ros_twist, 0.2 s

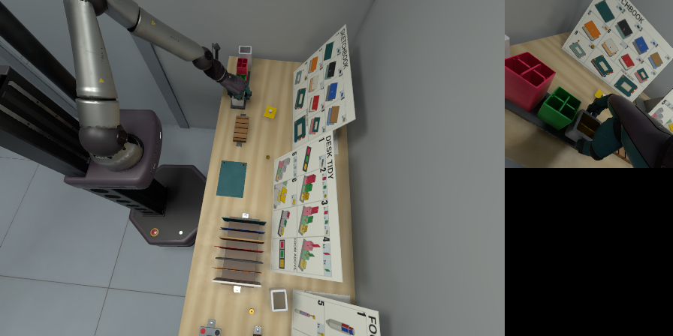R 424 343 47, 1 1 -100, 99 -11 1, 46, tips 15 18 125, 24 79 126, 6 79 126, -10 43 56, -22 42 51. Base. Camera 481 -316 881, 1 36 -93, 100 1 1

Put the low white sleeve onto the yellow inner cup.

twist: {linear: {x: 0.000, y: 0.000, z: 0.000}, angular: {x: 0.00, y: 0.00, z: 0.00}}
gripper: {position: 0.053}
thumb: {thumb_x: -0.001, thumb_y: -0.021, thumb_z: 0.001}
index: {index_x: 0.001, index_y: 0.019, index_z: 0.001}
middle: {middle_x: 0.000, middle_y: 0.020, middle_z: 0.001}
ring: {ring_x: 0.000, ring_y: 0.000, ring_z: 0.000}
little: {little_x: 0.000, little_y: 0.000, little_z: 0.000}
cmd_vel: {linear: {x: 0.000, y: 0.000}, angular: {z: 0.00}}
